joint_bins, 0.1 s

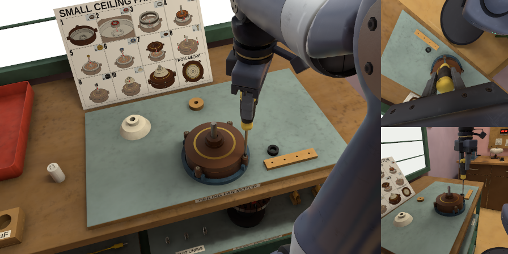R joints 21 6 99 0 74 -58, 364 -120 234, 1 -1 -100, -59 81 -1, 33. Torso joints 436. Base. Camera 22 190 674, 61 -31 -73, -53 -84 -8

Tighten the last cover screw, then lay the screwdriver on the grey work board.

129 128 128 130 129 171 56 128 128 128 128
